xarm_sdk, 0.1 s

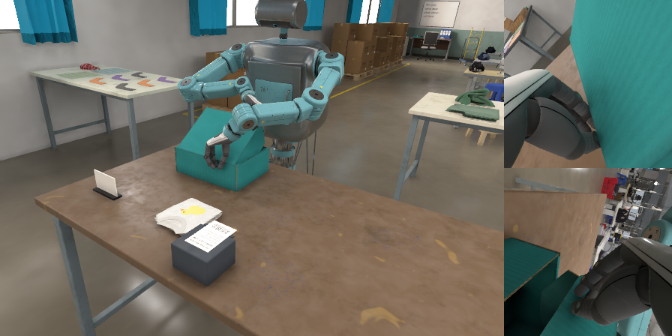R 380 60 979, 82 20 -54, -24 97 0, 4, tips 15 38 125, 21 57 126, 4 57 125. L 617 73 892, 5 0 -100, -17 99 -1, 5, tips 15 -37 124, 21 -56 125, 4 -57 125. Base. Camera 1473 795 1395, -76 -51 -42, -57 82 3
right.set_servo_cartesian([380.2, 59.8, 978.6, -179.9, 57.0, -166.4])
right.set_gripper_position(39)
right.move_thumb(15.1, 37.7, 124.7)
right.move_index(21.4, 57.0, 125.8)
right.move_middle(4.2, 57.2, 125.3)
left.set_servo_cartesian([616.9, 73.4, 892.1, -179.6, 2.9, -170.1])
left.set_gripper_position(42)
left.move_thumb(14.7, -36.8, 124.2)
left.move_index(20.9, -56.3, 125.1)
left.move_middle(3.9, -56.8, 125.0)
base.move(0.0, 0.0, 0.0)

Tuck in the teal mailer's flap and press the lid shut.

right.set_servo_cartesian([385.7, 59.4, 962.7, -179.6, 61.6, -164.0])
right.set_gripper_position(43)
right.move_thumb(15.8, 37.2, 125.1)
right.move_index(21.4, 56.5, 125.0)
right.move_middle(4.2, 57.7, 125.6)
left.set_servo_cartesian([616.9, 73.5, 891.9, -179.6, 2.8, -170.1])
left.set_gripper_position(45)
left.move_thumb(14.7, -36.9, 124.1)
left.move_index(20.8, -56.8, 124.8)
left.move_middle(3.9, -56.4, 125.7)
base.move(-0.1, 0.0, 0.0)
